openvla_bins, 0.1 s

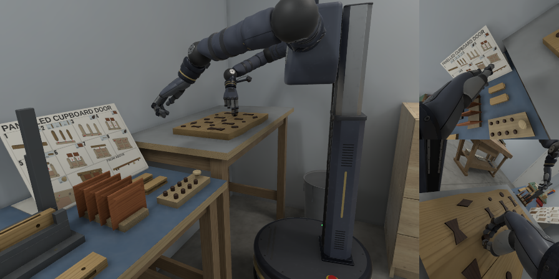R 132 -142 1394, 5 97 24, -6 25 -97, 10, tips 15 34 124, 24 59 125, 6 59 125, -10 43 56, -22 42 51. L -113 -74 877, 5 96 27, 95 3 -30, 0, tips 64 -96 80, 23 -81 105, 5 -84 111, -13 -78 106, -32 -69 91. Base. Camera 1133, -5 -96 -27

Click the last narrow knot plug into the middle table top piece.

128 128 128 128 128 128 0 128 131 127 128 127 128 128 127 127 128 128 128 128 128 128 128 128 128 128 128 128 0 128 128 128 128 128 128 128 128 128 128 128 128 128 128 128 128 128 128
